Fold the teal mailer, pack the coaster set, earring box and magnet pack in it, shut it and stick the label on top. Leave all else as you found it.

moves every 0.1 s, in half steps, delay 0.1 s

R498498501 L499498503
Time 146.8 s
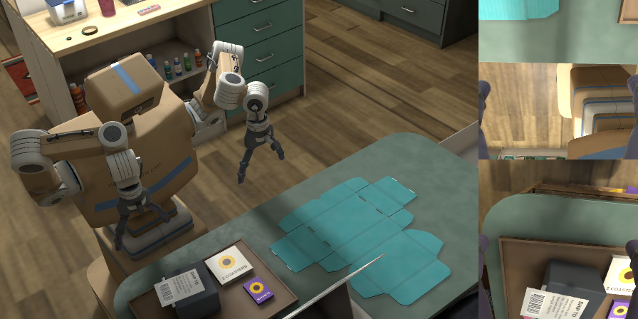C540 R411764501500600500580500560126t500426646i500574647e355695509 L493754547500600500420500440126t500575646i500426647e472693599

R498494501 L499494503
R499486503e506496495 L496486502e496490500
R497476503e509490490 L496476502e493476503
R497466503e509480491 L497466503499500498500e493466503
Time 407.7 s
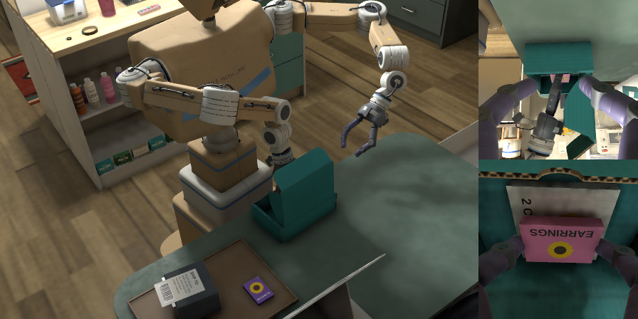C540 R516791545518595476580500560063t500462646i500542646e469693535 L562769580443570457560500420040t500528646i500472647e587703663

Rt500499500i500501500
Rt500497500i500503500
Rt500496500i500505500
Rt500489500i500510500
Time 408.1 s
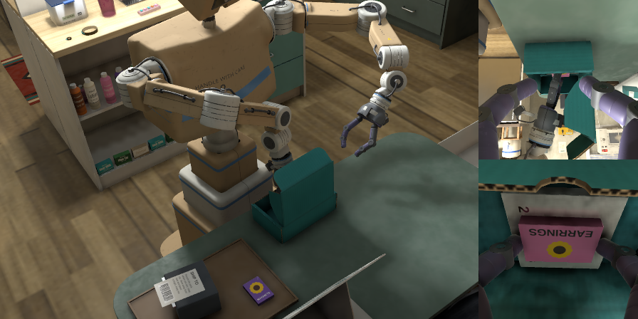C540 R516793544519595476580499560068t500458646i500544646e469693535 L562769580443570457560500420040t500528646i500472647e587703663

Ri500511500
Rt500494500i500511500
Rt500499500i500508500
Ri500501500
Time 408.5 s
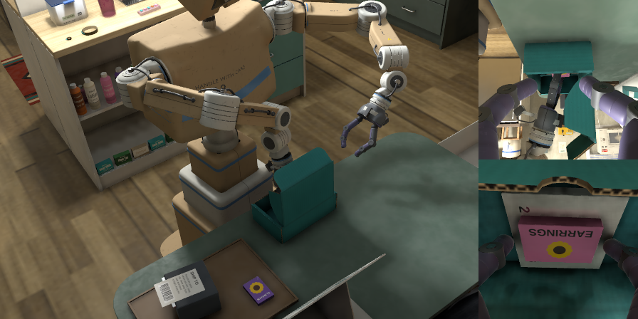C540 R516793544519595476580499560089t500449646i500554646e469694535 L562769580442570457560500420040t500528646i500472647e587703663

Ri500495500
hold
hold
hold
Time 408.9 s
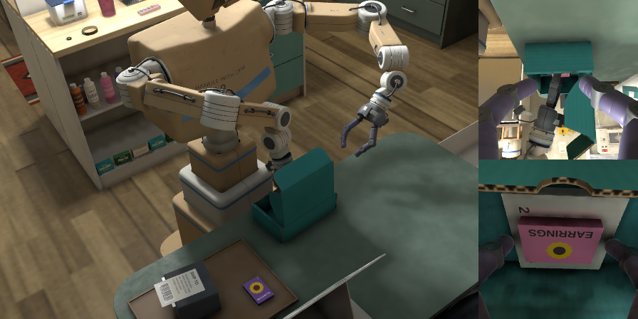C540 R516793544519595476580500560086t500449646i500552646e469694535 L562769580443570457560500420040t500528646i500472647e587703663

Ri500498500
hold
R495498498i500497500
R492498497
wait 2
Ri500498501
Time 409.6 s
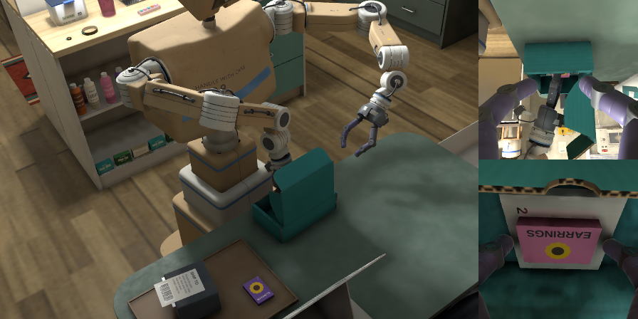C540 R515793544519595476580500560084t500449646i500550646e469693534 L562769580443570457560500420040t500528646i500472647e587703663

hold
R496490502i500498501
R489454509i500498500
R476418520
R452412526i500501500
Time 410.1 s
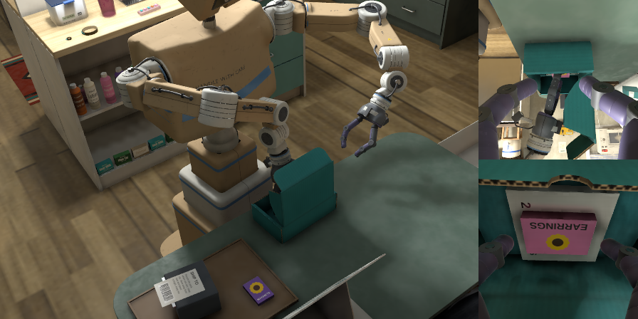C540 R513784546519595476580499560082t500449646i500548647e467687533 L562769580442569457560500420040t500528646i500472647e587703663

R428424521t500501500i500499500
R407448498i500501500e457452467
R393466471501502502500e439460453
R389482449502502504500t500504500i500494500
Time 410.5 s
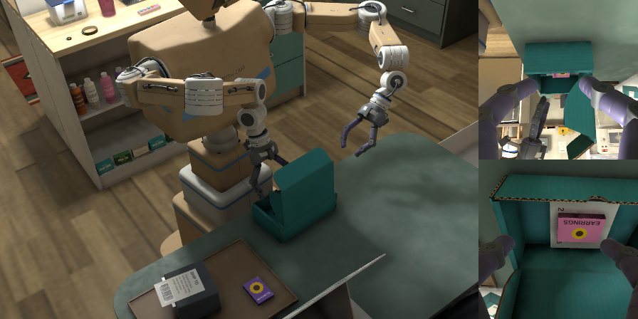C540 R498773547520595476580499560082t500450646i500549647e461678529 L562769580442569457560500420040t500528646i500472647e587703663

R392492434502502504500t500503500i500498500
R406498426502504504500t500506500i500492500
R420502419t500502500i500500499
R446508413502504504500t500502500i500494499
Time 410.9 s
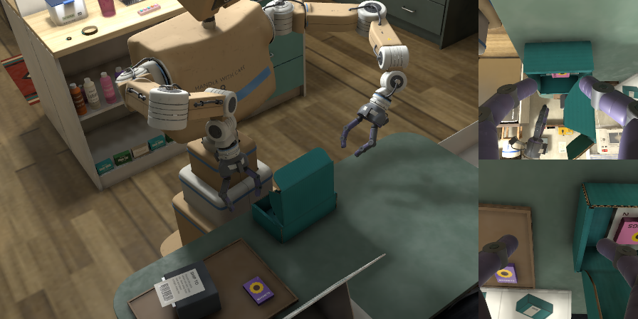C540 R475772530518595476581499559071t500455646i500543647e435676512 L562769580443569457560500420040t500528646i500472647e587703663

R468512405i500501500
R492518394501504502500t500501500i500496500e428526475
R512522390t500499500i500499500e457522486
R525524384501502502500t500503500i500494500
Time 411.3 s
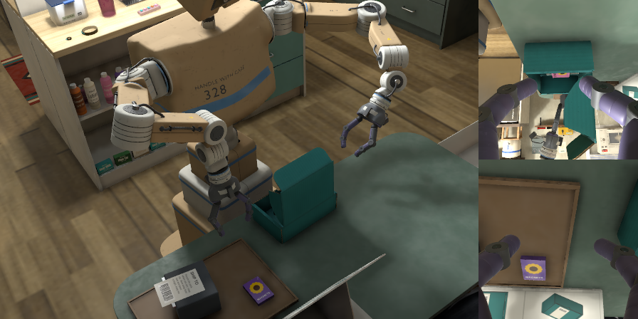C540 R472776510516596478582500557069t500455646i500541647e421681506 L562769580443570457560500420040t500528646i500472647e587703663

R531526383501504502500t500504500i500499500
R532524381500504500500i500494500
R531524388i500502500
R520512432i500502500
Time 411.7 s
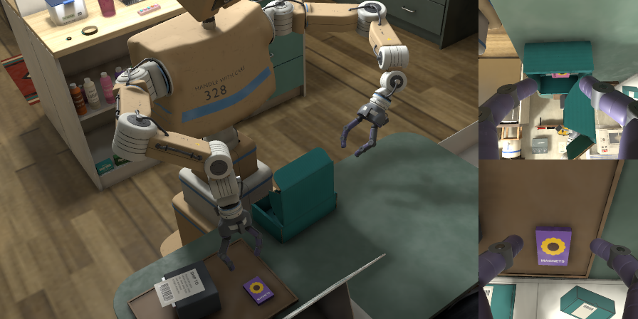C540 R479783482514597479584500555062t500459646i500537647e423688505 L562769580443570457560500420040t500528646i500472647e587703663

R508502479
hold
hold
hold
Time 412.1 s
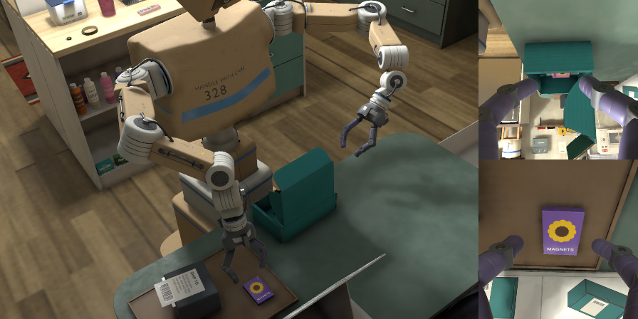C540 R480783479514597478584500555064t500459646i500540647e424689505 L562769580443570457560500420040t500528646i500472647e587703663

hold
hold
R502498504
hold
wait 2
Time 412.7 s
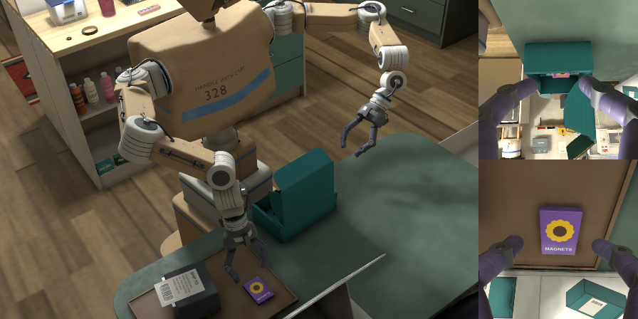C540 R481783479514597478584500555064t500459646i500540646e424689505 L562769580443570457560500420040t500528646i500472647e587703663

R509526485
R519552470
R518554472e546538510
R511540484e535528509
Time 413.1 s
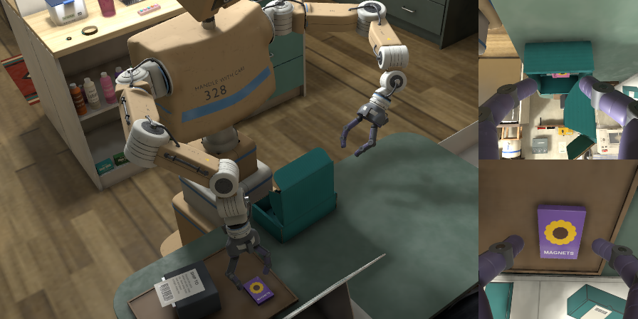C540 R484791475514597479584500555064t500459646i500540646e430695506 L562769580443570457560500420040t500528646i500472647e587703663

R502522495e517524503
R498510501e510512502
Re507508501
R498502501
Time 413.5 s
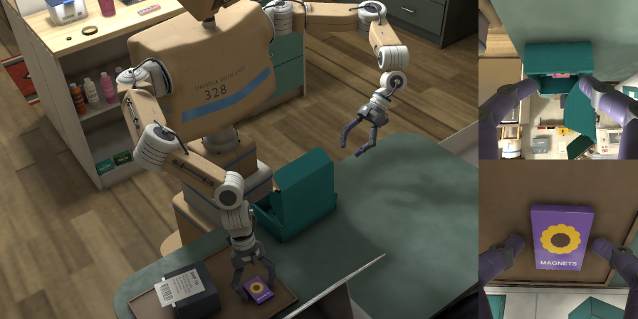C540 R485795474515597478584500555064t500459646i500540646e432697507 L562769580443570457560500420040t500528646i500472647e587703663

hold
Rt500506500i500494501
Rt500512500i500488501
hold
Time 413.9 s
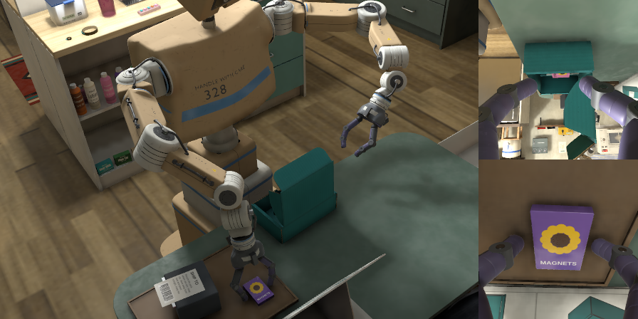C540 R485795474515597478584500555064t500459646i500540646e432698507 L562769580443570457560500420040t500528646i500472647e587703663

Rt500501500i500498500
Rt500510498i500480496
Rt500521494i500465489
Rt500528489i500456482
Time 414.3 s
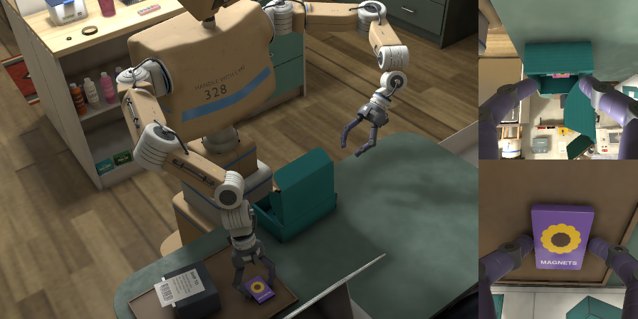C540 R485795474515597479584499555045t500470646i500532646e432698507 L562769580443570457560500420040t500528646i500472647e587703663

Rt500526490i500461484
Rt500527490i500461485
Rt500525491i500462486
Ri500463486
R497496503t500524492i500464487
R496470511
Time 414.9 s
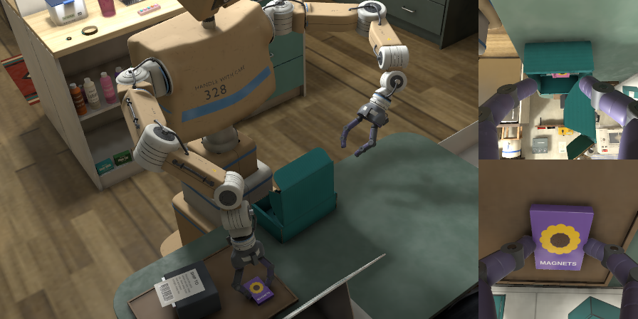C540 R485795474515597478584500555043t500471645i500531646e432698507 L562769580443570457560500420040t500528646i500472647e587703663

R493438523
R491414543
R488404562500498500500
R486416581e480442504
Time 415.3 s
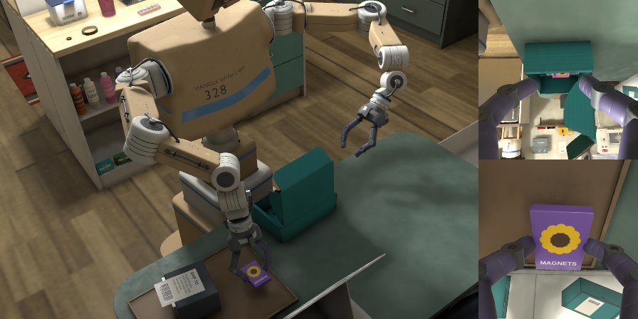C540 R484782480515596478583500555043t500471645i500531646e427690506 L562769580442570457560500420040t500528646i500472647e587703663

R484440597503498501500e488450508
R481468609503496503500e501474506
R479488619e511486506
R479500625501496502500e530492509
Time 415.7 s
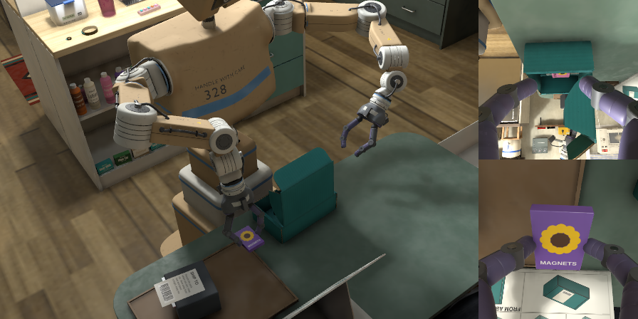C540 R480771504515596478582500557043t500471645i500531646e423679507 L562769580442570457560500420040t500528646i500472647e587703663

R481502629501496502500e548492514
R493502626503496501500e570488526
R508502617e589492537
R531504604501498502500e603500548
